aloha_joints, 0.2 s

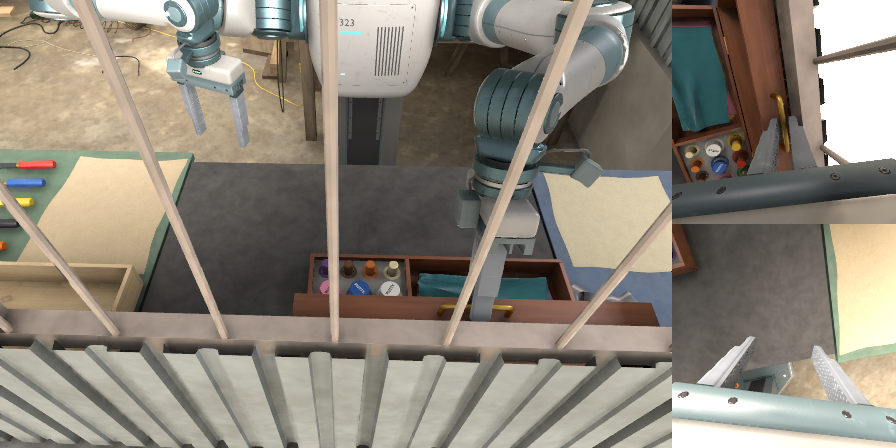R joints 126 61 -100 129 -64 96 -92, 421 -303 189, 0 0 -100, -35 -94 0, 90. L joints 112 15 -98 55 -85 83 -50, 835 126 252, 37 0 -93, 93 0 37, 16. Torso joints 553. Base. Camera 1144 -45 784, -64 -3 -77, -3 100 -1
[1.957, 0.258, -1.708, 0.957, -1.490, 1.457, -0.873, 0.13, 2.199, 1.068, -1.750, 2.257, -1.109, 1.672, -1.599, 0.70, 0.553, 0.000, 0.000, 0.000]

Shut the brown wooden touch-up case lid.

[1.956, 0.256, -1.707, 0.952, -1.489, 1.457, -0.886, 0.09, 2.198, 1.068, -1.750, 2.257, -1.109, 1.672, -1.599, 0.70, 0.553, 0.000, 0.000, 0.000]
